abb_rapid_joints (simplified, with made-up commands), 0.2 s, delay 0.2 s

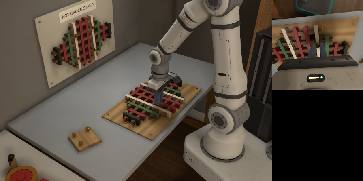R joints 81 7 138 0 34 -10, 114 -325 872, 0 -1 -100, 94 33 0, 14. Torso joints 416. Base. Camera 803 534 1671, -46 -69 -56, -83 56 -2
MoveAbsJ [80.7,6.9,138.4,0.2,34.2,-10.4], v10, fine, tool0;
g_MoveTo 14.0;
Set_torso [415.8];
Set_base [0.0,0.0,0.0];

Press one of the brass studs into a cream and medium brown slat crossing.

MoveAbsJ [80.8,8.0,138.8,0.3,32.6,-10.5], v30, fine, tool0;
g_MoveTo 0.0;
